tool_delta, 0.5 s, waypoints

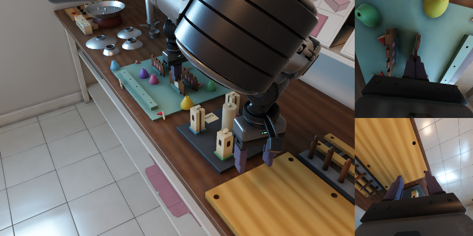R 149 527 508, 0 100 0, -96 0 -28, 57. L -31 682 1150, -1 100 0, -88 0 -48, 5. Base. Camera 748, -2 61 79, 100 4 0

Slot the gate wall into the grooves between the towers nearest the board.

R500500500 L540500440500500474495 B500500500
